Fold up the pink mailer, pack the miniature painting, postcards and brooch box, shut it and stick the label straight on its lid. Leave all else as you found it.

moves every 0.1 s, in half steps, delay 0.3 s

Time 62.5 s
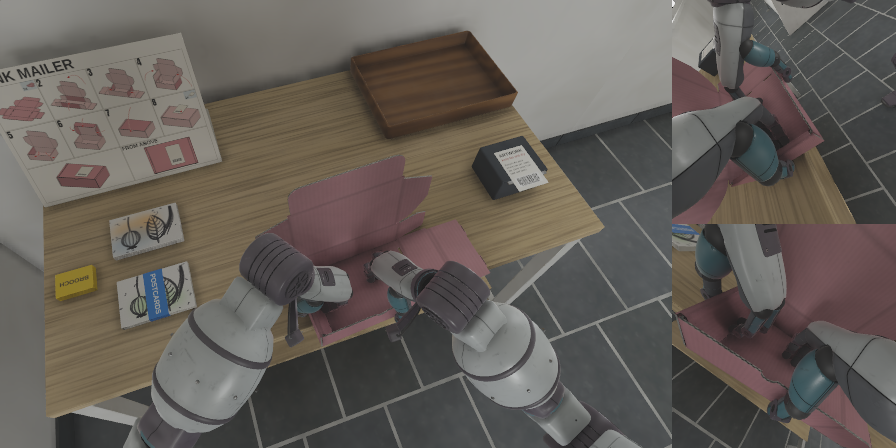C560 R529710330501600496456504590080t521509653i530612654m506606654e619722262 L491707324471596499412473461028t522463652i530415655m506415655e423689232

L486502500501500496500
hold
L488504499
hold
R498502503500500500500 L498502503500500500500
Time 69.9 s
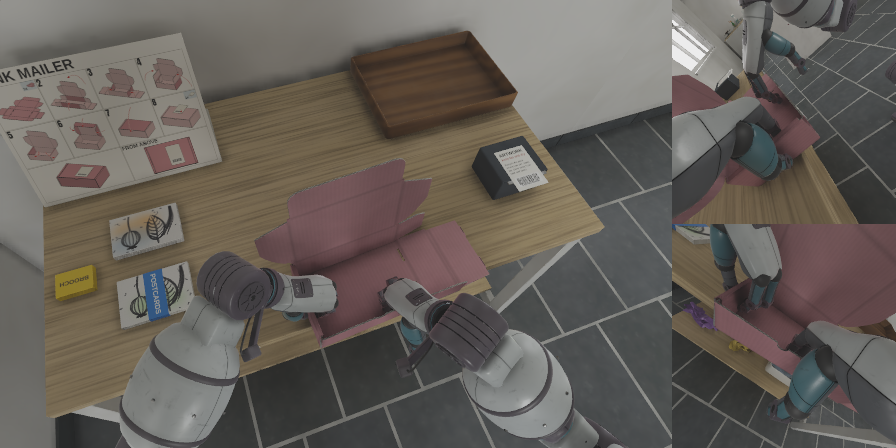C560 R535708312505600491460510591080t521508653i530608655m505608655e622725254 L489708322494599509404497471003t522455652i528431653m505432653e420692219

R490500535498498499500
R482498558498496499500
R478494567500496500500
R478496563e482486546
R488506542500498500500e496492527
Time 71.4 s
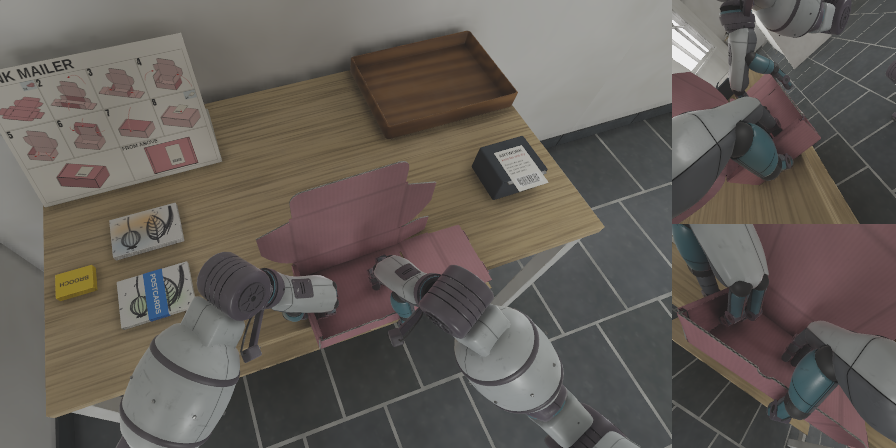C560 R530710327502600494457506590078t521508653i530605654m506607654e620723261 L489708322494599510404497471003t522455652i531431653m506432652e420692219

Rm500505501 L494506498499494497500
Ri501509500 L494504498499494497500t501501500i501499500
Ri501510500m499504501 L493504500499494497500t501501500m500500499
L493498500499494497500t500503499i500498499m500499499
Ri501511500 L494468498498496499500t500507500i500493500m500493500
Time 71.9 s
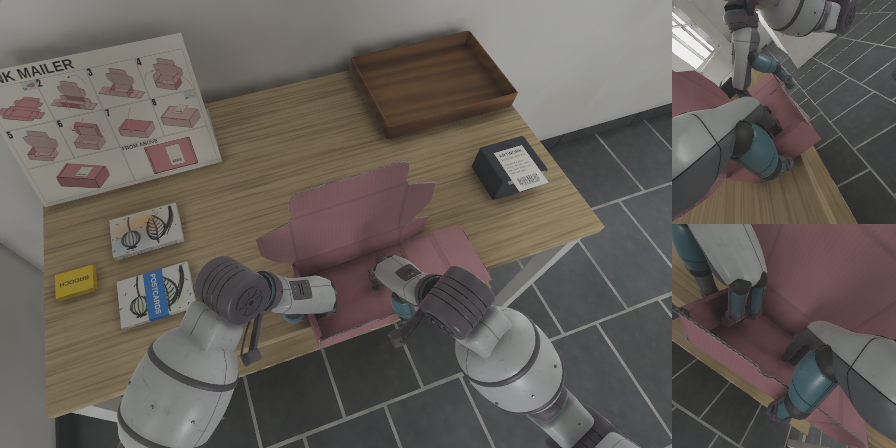C560 R530710327502600494457506590079t521508653i530606655m506609654e620723261 L489708321495599510406499467008t522457653i531428653m506429653e420692217

L496436499t499510500i499487500m500488500
Ri501511500 L498422499t499508501i499486501m501487500
Ri502512499 L497428498t499503501i499495501m500495501
L483452493t500503501i499497501m500498501
Ri502513499 L474478489497498501500t500506501i500497501m500497501
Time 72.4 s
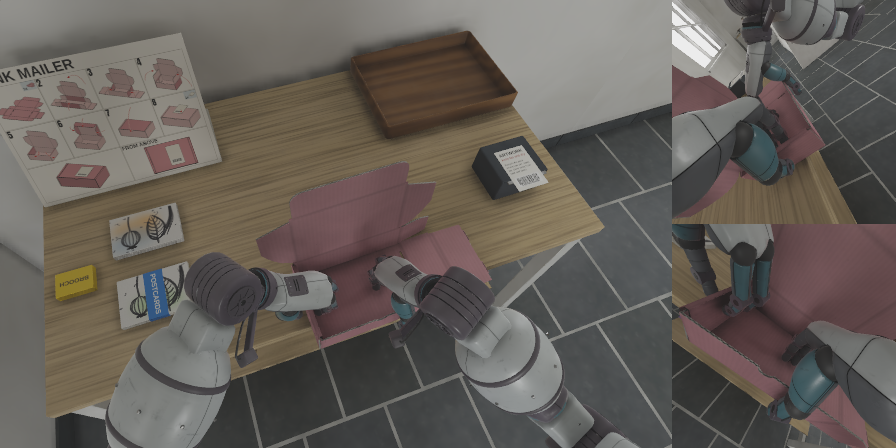C560 R530709327502600494457506590080t521508653i529606655m506609654e620723261 L488696320496599510407500464029t521466653i531416654m506417653e417689220

L491498503496498502500t500509500i500492500m500493500
Ri502513499 L517504521492500504500t500511500i500490500m500490500
L533508530489500505500t500512500i500489500m500489500
Rm500502501 L534508531492500504500t500512500i500489500m500489500
L525512527493500503500t500512500i500488500m500489500
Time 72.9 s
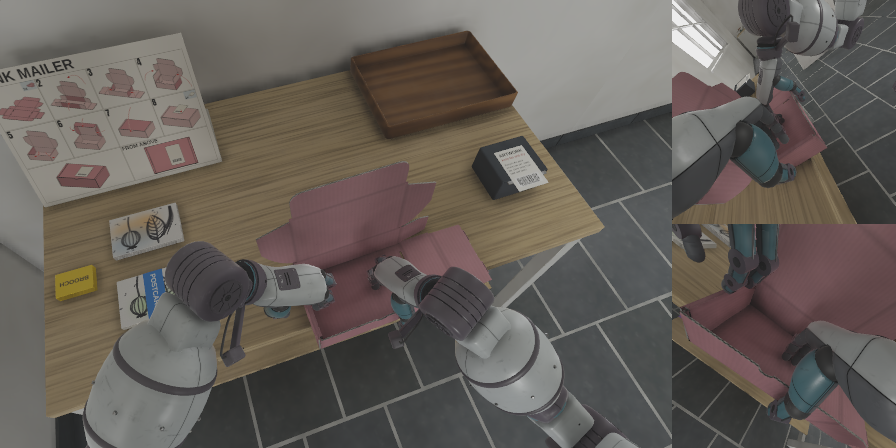C560 R530709326502600495457506590081t521508653i530609654m505609654e620723261 L487689319494600507407497464046t521475654i530407655m506409654e416685224

Ri500509500 L516516523492500502500t500511500i500489500m500489500
Ri500507500 L506522519491500499500i500494500
Rm500503502 L500526517491500499500i500499500m500496500
Ri500506499 L496526517492500497500
Ri500505500 L496526517494500498500
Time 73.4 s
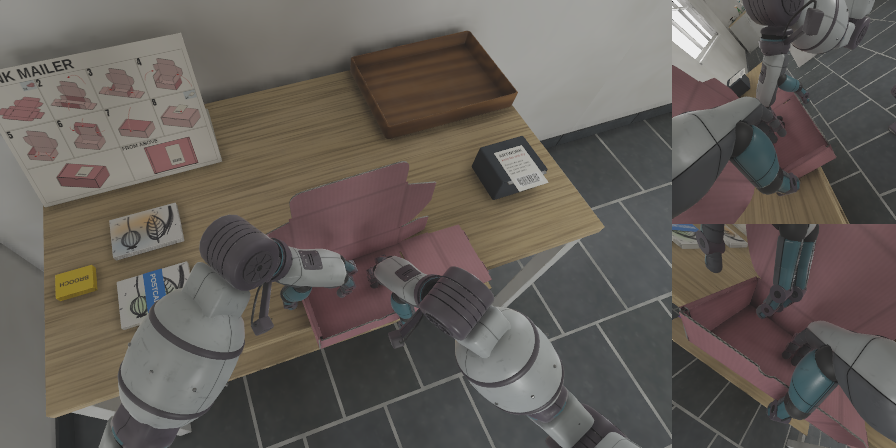C560 R530710327502600495457506590082t521507653i531612655m506609654e620723261 L493692325492600499407493464079t521491654i530391655m506392655e421686234

L496528517494498498500
Ri500504500 L497528518491500499500
L497528518491500499500
Ri499504499 L496528517492500497500
Ri499503499m500504501 L496530512494500498500
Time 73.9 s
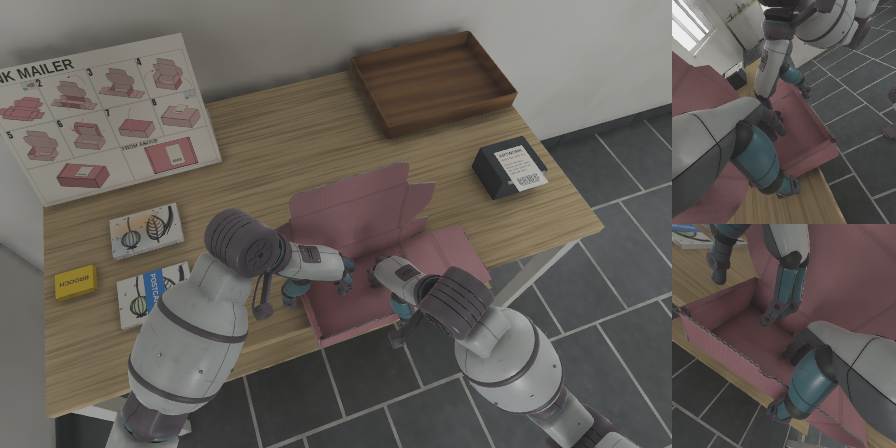C560 R530709327502600495457506590082t521507653i531611655m506608655e620723262 L493699328494600492407492465081t521493654i530392655m506392655e423687236

L498530510496500499500
Ri499502500 L500530507
Rm500505501 L501534503
Ri499501501m500505502 L502534501
L500532500
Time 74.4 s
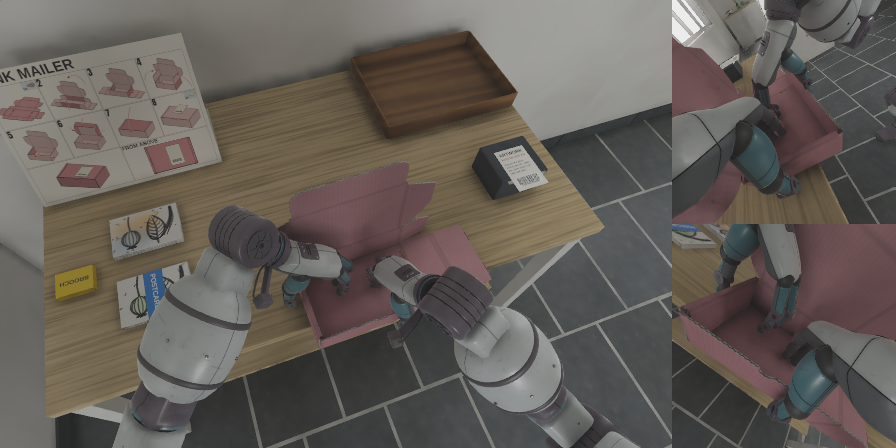C560 R530710327502600495456506590081t521507653i530611654m505608654e620722262 L492706330495599487407491465081t521493654i530392655m506392655e425688237

Rm501506502 L499524502
Ri499500500
Ri499499500 Lm500498502
Ri498498500 Lm500497503
R502522501
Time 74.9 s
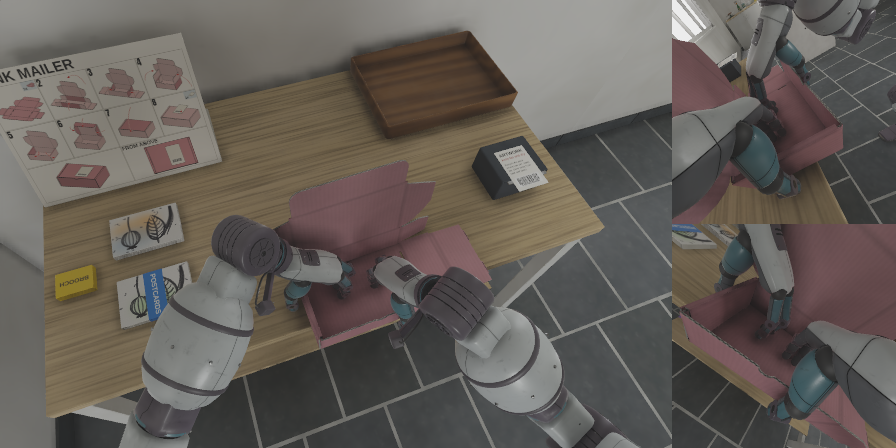C560 R530709327502600495456506590082t521507653i530611655m505608654e620722262 L493710330497599489407493465080t521493654i530392655m506393653e426690234

R505500503i498497500 L497524501m500496503
R511476505491500496500t500502500i499498500m500501501 L497528501
R520468509492500502500t500506500i501496500m499493499 Lm499494503
R532474510494502505500t500509500i501494500m499489499 L496528499
R544490511493502510500t500511500i501490500m500489499 Lm498492504
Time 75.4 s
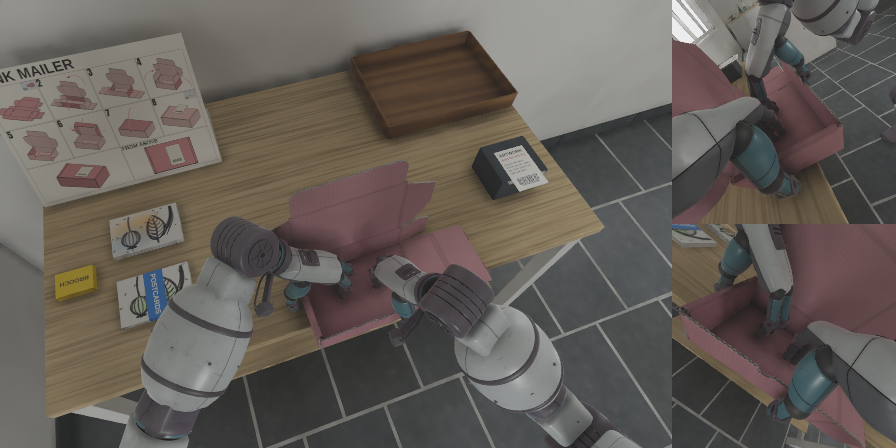C560 R531707327504600492457508590083t521508653i529609655m506612656e619722264 L493710330498599490406495465079t521493654i530392655m507395653e426691234

R550500513494502513500t500504500i500490500m500495500
R551506514495502514500t500503500i500495500m500495500 Lm498491505
R550506515495502514500t500498500i501500500m500499500 Lm498490505
R549506514495502514500t500507499i500496499m500496499 Lm498489504
R550506513495504514500t500499500i500498500m500498500 Lm498488504
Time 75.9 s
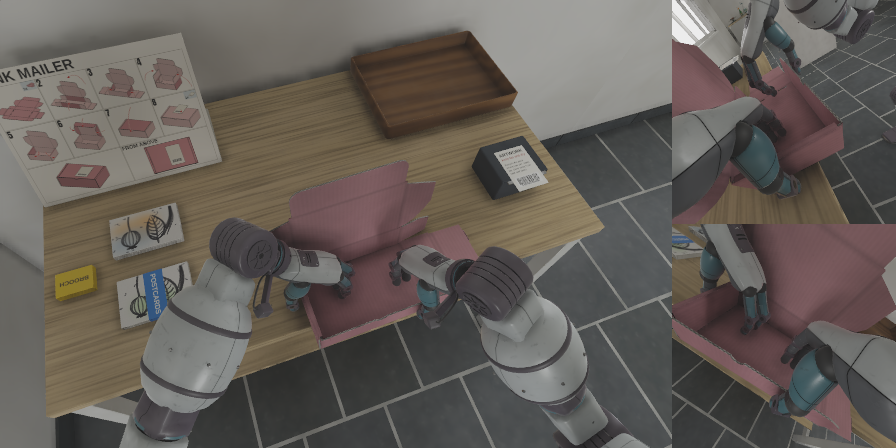C560 R543704329494599488457508590061t521517653i530598655m506600655e626722259 L493710330498600491406495465079t521493654i530392655m506395653e426691233

R551506514494504515500t500501500m500499500
R552506516493502517500t500510499i500493499m500495499 Lm498487503
R552506516492502521500t500501500i500499500m500499500
R552508516492504526500t500503500i500496500m500496500 Lm498486503
R553508515491506530500i500501501m500500501 Lm497486503
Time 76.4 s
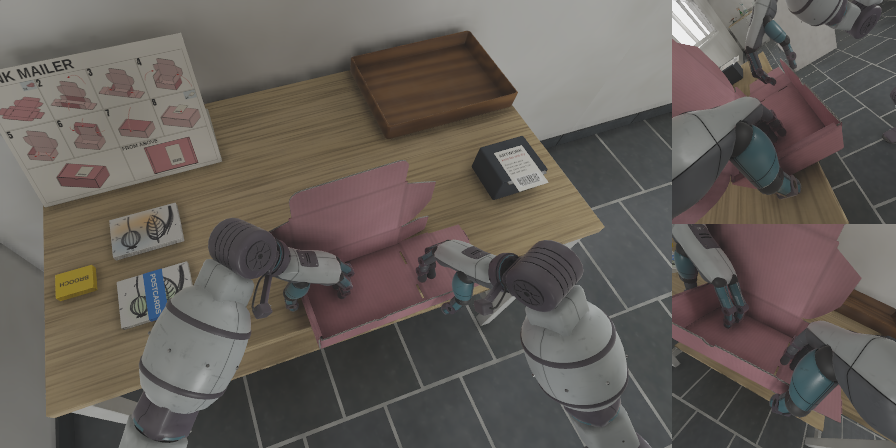C560 R556704332479596483458506590055t521520653i530595654m506596654e634723250 L493710330499600491406496465080t521493654i530392655m506394654e426691233

R555508516490506532500t501513498i500492499m500496499 Lm497485503
R555508516490506532500t500500501i500499500m500499500
R555508516489506534500t500501500i500498500m500497500 Lm497484503
R555510516489506534500t500507499i500494499m500496499e488508465
R552510509490504532500t500499500i500500501m500499500e487508466
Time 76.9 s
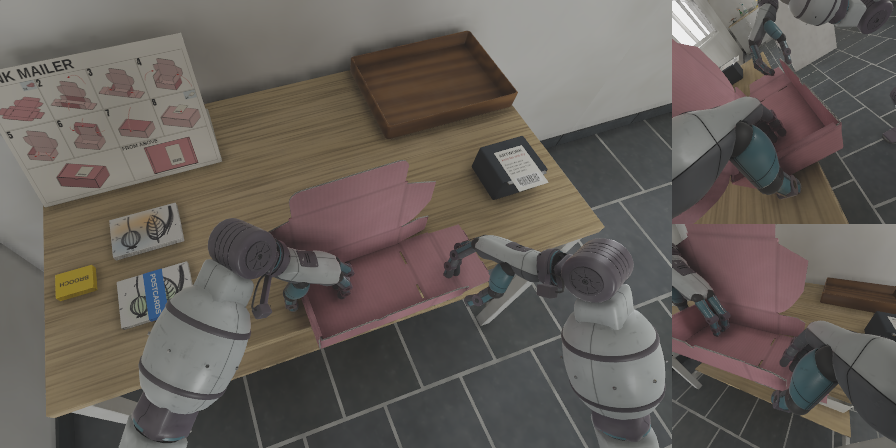C560 R570705335452585477461502592040t522530652i530588654m506592654e638725237 L493710330499600491406496465080t521493654i530392655m506394654e426691233

R541508472492504526500i500501500m500499500e489506442 Lm498483503
R527508433493504517500m500501501e497504413 Lm498482502
R500508420495502511500e521494403
R474506429497500508500i500501500e525488415 Lm497481502
R458506456e504494449
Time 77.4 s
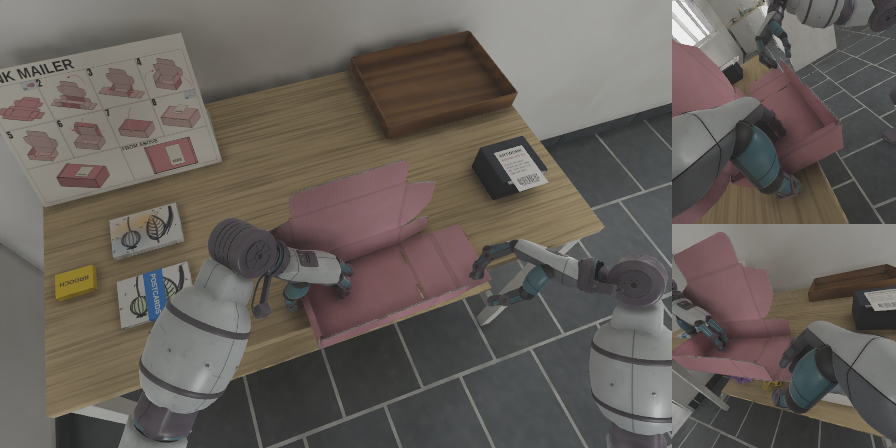C560 R581706329431567474464500593043t521527653i530589654m506590654e635726222 L493710330499600491406496465080t521493654i530392655m506394654e426691233

R450508487e509496484 L501530503
R457506524e527494524 Lm498481502
R470504550e521498551
R477504562e498504562
R473504559
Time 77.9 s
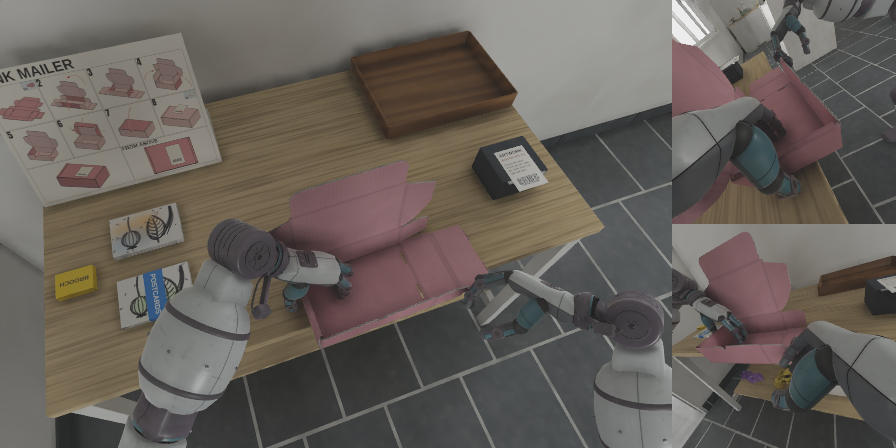C560 R571706319429565473465499594044t521526653i530590654m506590654e641724212 L492710330499600491406495465081t521493654i530392655m506392654e426691233

R461502539
R450502516 Lm497480502
R438504498
R433504488e459512493
R434504483
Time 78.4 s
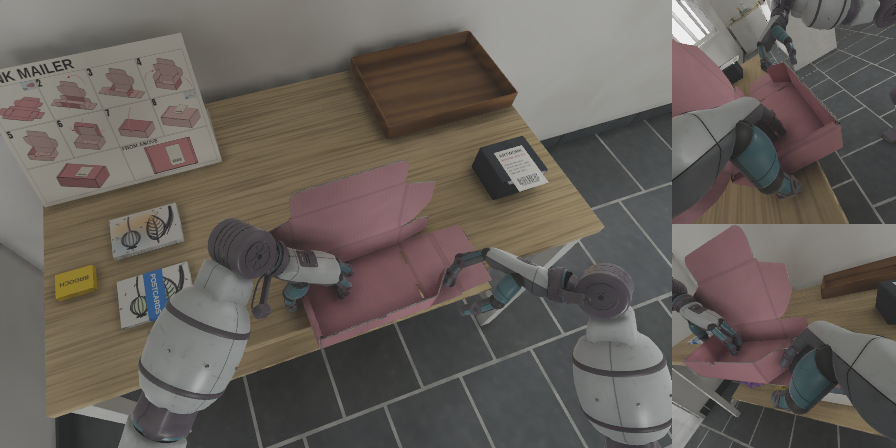C560 R562706330429565473464500593044t521526653i530589654m506590654e638726224 L493710330498600491406495465080t521493654i530392655m506392654e426691233

R438504481e487504491 Lm497479502
R448504476e517496493
R466504479e517496490
R502504508i501500501e514496505
R536502540
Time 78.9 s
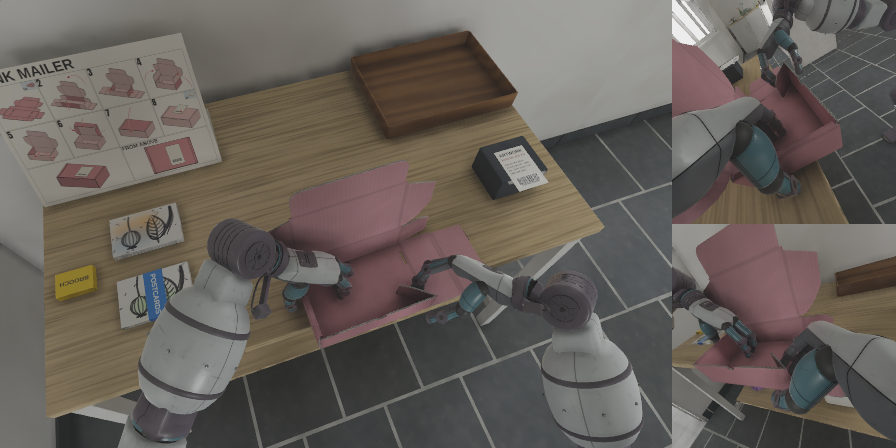C560 R545706324429565473464499593044t521526653i530590654m506590654e633727223 L492710330499600491406495465081t521493654i530392655m506392654e425691233

R559500548 Lm498479502
R569500541i500499500
R571502535
R571502537t500499500i499501499m500502500e531488514
R570502553t500495500i499505499m500505500
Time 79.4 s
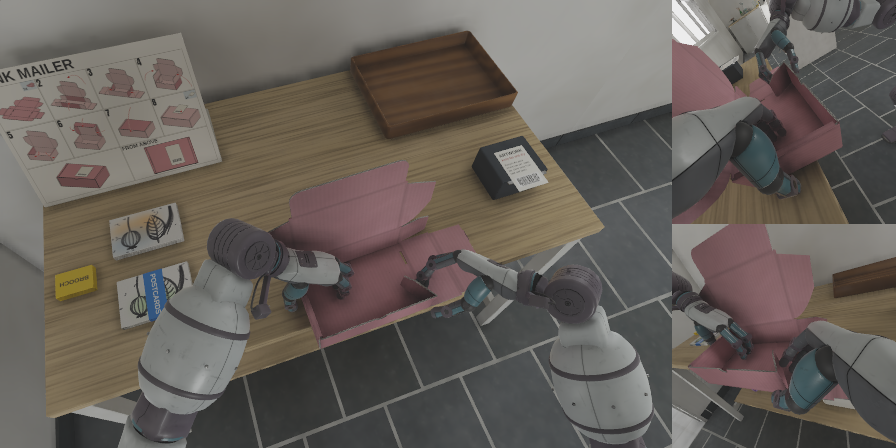C560 R555706330429565473464499593044t521526653i531590655m506590654e640725227 L492710330498600491406495465081t521493654i530392655m506392654e425691233

R567502571t500494500i500506499m500506500
R544502584
R517502592i500502500e495490577
R486504597e477492586
R468504602e469490590
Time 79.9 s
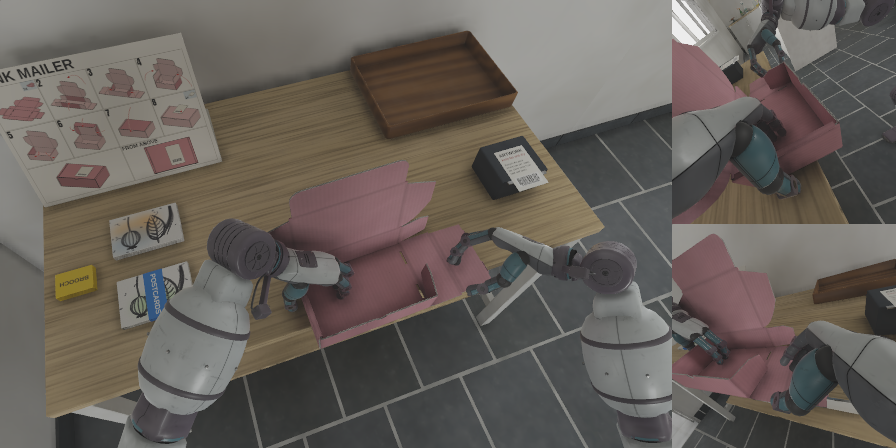C560 R572705345428564473464499593055t521520653i530596654m506596654e648721237 L492710330498600491406495465081t521493654i530392655m506392654e425691233

R463504603e466488591
R463504603500502500500e463484589 Lm497479502
R463504603e461482585
R459504601e457478582
R449506584e455482569
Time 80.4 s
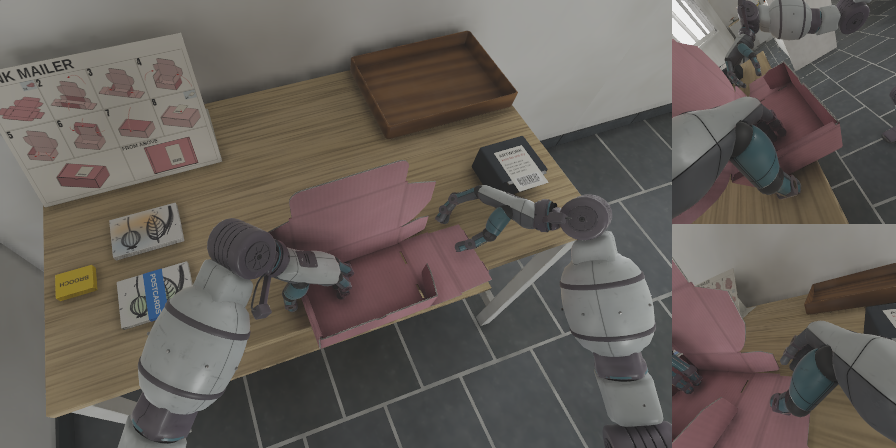C560 R565705371429564472464500593056t521520653i530596654m506596654e640717262 L492710330498600491406495465081t521493654i530392655m506392654e425691233

R439506563e453488550
R436506526
R441504491
R469504461
R500506447500502500500
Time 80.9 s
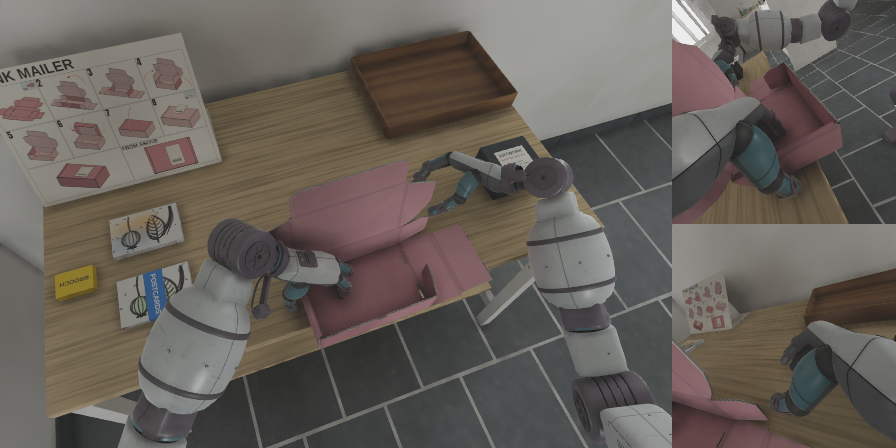C560 R551705389429564472464500593056t521520653i530596654m506596655e629713279 L492710330498600491406495465081t521493654i530392655m506392654e425691233

R517506441
R512506440499500502500
R490506452497500505500
R467508463496500509500
R452510471494498513500e464520470
